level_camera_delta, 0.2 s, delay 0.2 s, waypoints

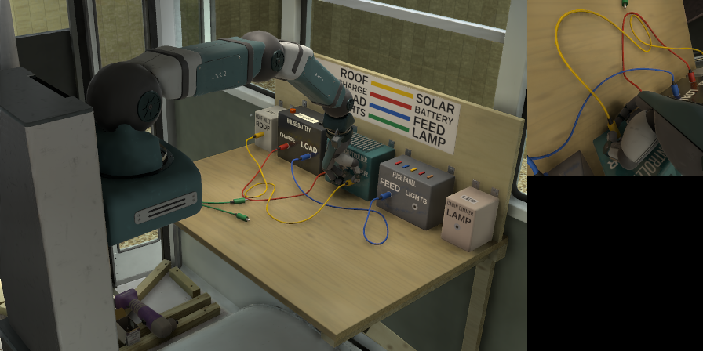R 236 765 1524, 64 76 -15, -60 61 52, 3, tips 17 33 107, 18 56 108, 6 46 62. Base. Camera 806, 0 44 90, 100 -1 0

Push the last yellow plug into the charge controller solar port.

R502502502500501500497t500507495i503488492m500500500 B500500500
